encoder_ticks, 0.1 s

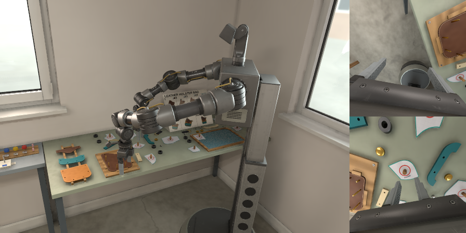R joints 76 4 -124 43 -55 15 -23, 622 -171 73, -1 0 -100, -33 -94 0, 36. L joints 75 27 -97 71 -73 -8 133, 577 260 132, 0 0 -100, 0 -100 0, 110. Torso joints 838. Base. Camera 157 1405 970, 13 -90 -41, -98 -17 5
2917,2088,633,2534,1418,2218,1789,36,2904,2353,944,2851,1221,1958,3566,110,838,0,0,2048

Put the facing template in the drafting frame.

2898,2062,608,2477,1433,2242,1762,36,2904,2353,944,2851,1221,1958,3566,110,838,0,0,2048
